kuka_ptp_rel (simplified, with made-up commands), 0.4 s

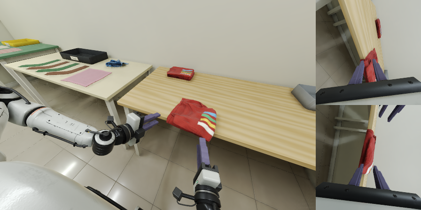R joints 4 25 -63 122 -62 -60 -16, 448 -36 19, 98 18 -10, 10 2 100, 37. L joints 82 70 -122 140 -24 -56 13, 476 189 54, 90 -28 -35, 33 -11 94, 33. Torso joints 270. Base. Head 24 40. Camera 148 34 448, 70 31 -64, 41 -91 0

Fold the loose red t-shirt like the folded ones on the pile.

R: PTP_REL {A1 5.03, A2 0.19, A3 -5.38, A4 -0.93, A5 1.00, A6 -4.76, A7 1.95}
R: GRIP(37.8)
L: PTP_REL {A1 2.91, A2 2.09, A3 0.18, A4 -0.41, A5 4.40, A6 4.35, A7 -2.69}
L: GRIP(21.6)
